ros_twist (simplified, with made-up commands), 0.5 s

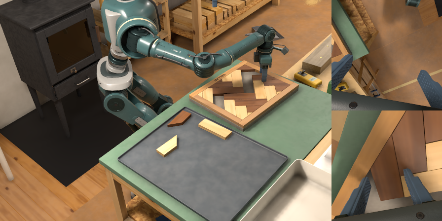R 581 -309 47, 0 1 -100, -17 -98 -1, 56. L 417 -6 300, 0 0 -100, 0 100 0, 110. Base. Camera 46 -1815 1125, 4 78 -62, 99 -12 -9

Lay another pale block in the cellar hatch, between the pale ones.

right_twist: {linear: {x: -0.089, y: -0.092, z: 0.054}, angular: {x: -0.01, y: 0.00, z: -0.23}}
right_gripper: {position: 0.056}
left_twist: {linear: {x: 0.000, y: 0.000, z: 0.000}, angular: {x: 0.00, y: 0.00, z: 0.00}}
left_gripper: {position: 0.110}
cmd_vel: {linear: {x: 0.000, y: 0.000}, angular: {z: 0.000}}
